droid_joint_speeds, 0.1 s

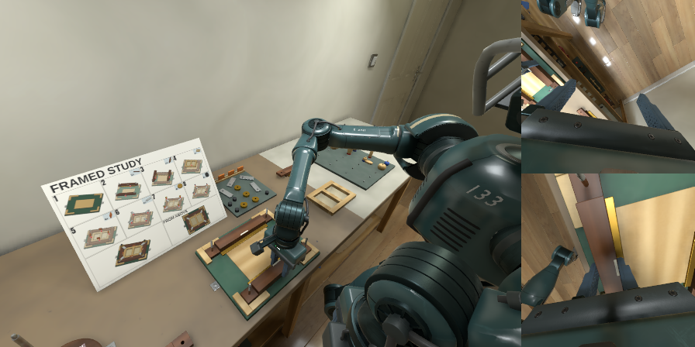R joints 85 14 -104 93 -96 75 32, 421 -4 837, 0 -1 -100, 75 -66 1, 33. L joints -20 123 29 124 119 -78 45, 349 289 1057, 0 0 -100, 0 100 0, 110. Torso joints 384. Base. Camera 469 396 1432, 6 -82 -57, -99 -11 6

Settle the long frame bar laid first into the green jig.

[-0.04, -0.02, -0.02, -0.03, -0.03, -0.02, 0.00, 0.81, 0.00, 0.00, 0.00, -0.01, 0.00, 0.00, -0.01, 0.00, 0.000, 0.000, 0.000, 0.00]
